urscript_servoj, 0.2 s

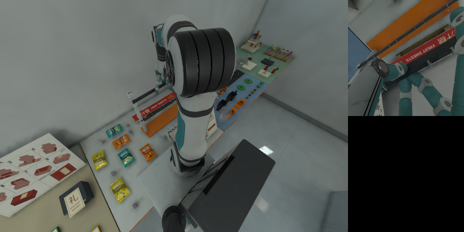R joints 29 2 107 -1 70 -29, 455 -220 399, 1 -2 -100, 100 0 1, 4, tips 0 -10 146, 89 -29 145, 6 8 145, -6 8 146, -90 -29 145. Torso joints 708. Base. Camera -7 137 864, 42 -39 -82, -68 -73 0
servoj([0.5007, 0.0384, 1.8671, -0.0144, 1.2173, -0.4990])
rq_move(249)
set_thumb([0.000, -0.010, 0.146])
set_index([0.089, -0.029, 0.145])
set_middle([0.006, 0.008, 0.145])
set_ring([-0.006, 0.008, 0.146])
set_little([-0.090, -0.029, 0.145])
set_torso([0.708])
set_base([0.000, 0.000, 0.0000])

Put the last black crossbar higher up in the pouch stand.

servoj([0.5069, 0.0451, 1.8708, 0.0012, 1.2123, -0.5103])
set_thumb([0.000, 0.012, 0.130])
set_middle([-0.005, -0.007, 0.133])
set_ring([0.004, -0.008, 0.134])
set_little([-0.090, -0.029, 0.144])
set_base([0.000, 0.000, 0.0002])
